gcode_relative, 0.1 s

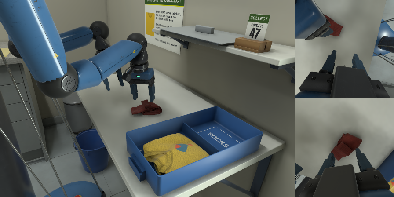R 429 41 892, 14 6 -99, 79 -61 8, 65. L 323 117 925, 19 -17 -97, -98 -12 -17, 50. Base. Camera 222 -693 1257, 26 86 -44, 96 -29 1

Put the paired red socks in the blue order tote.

T1 G91 G1 X0.9 Y-0.3 Z0.3 A0.4 B0.3 C-3.3 S67.5
